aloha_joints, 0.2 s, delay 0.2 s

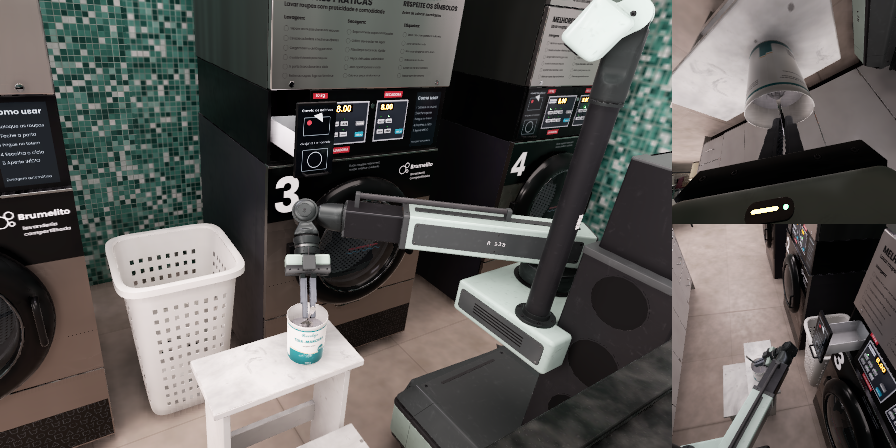R joints -53 127 42 -100 -101, 275 584 640, -63 25 -74, -37 -93 0, 7. Torso joints 329. Camera -522 1054 1331, 75 -50 -43, -52 -85 8
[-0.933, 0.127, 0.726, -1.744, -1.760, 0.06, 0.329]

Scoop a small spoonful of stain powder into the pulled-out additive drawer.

[-0.932, 0.127, 0.727, -1.744, -1.760, 0.00, 0.328]
